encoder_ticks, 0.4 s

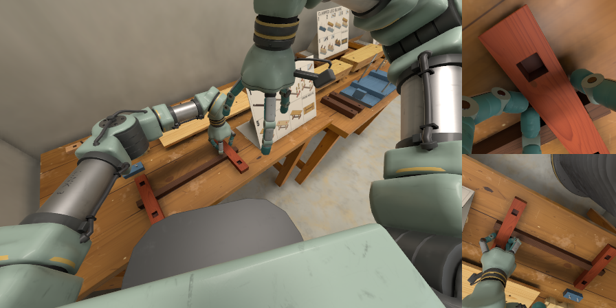R joints 112 35 -73 120 -107 132 112, 352 -138 326, 0 0 -100, -37 93 0, 142, tips 0 -82 147, 71 41 147, -71 41 147. L joints 80 -1 -91 64 -126 98 -32, 543 -77 23, -1 -7 -100, 39 -92 6, 34, tips 0 40 147, 8 -15 140, -9 -15 140. Torso joints 330. Base. Head -12 52. Camera 100 -18 557, 60 -13 -79, -22 -98 0
3320,2445,1212,3416,826,3549,3324,142,0,-82,147,71,41,147,-71,41,147,2958,2037,1014,2777,611,3159,1685,34,0,40,147,8,-15,140,-9,-15,140,330,0,0,2048,1906,2642

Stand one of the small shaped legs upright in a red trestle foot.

3320,2446,1213,3418,826,3549,3325,142,0,-82,147,71,41,147,-71,41,147,2993,2046,1038,2805,607,3208,1680,61,0,41,147,31,-20,146,-31,-20,146,330,0,0,2048,1907,2642
